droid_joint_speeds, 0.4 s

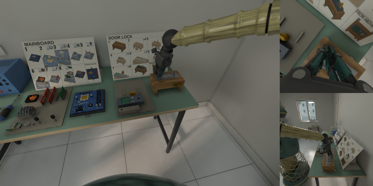R joints 125 23 52 97 118 52 15, 799 5 910, 19 19 -96, 69 -72 0, 8. Torso joints 488. Camera 132 12 1342, 73 12 -68, 16 -99 0

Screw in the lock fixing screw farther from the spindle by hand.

[0.31, -0.39, -0.45, 0.00, 0.11, -0.09, 1.83, 1.00, 0.001]
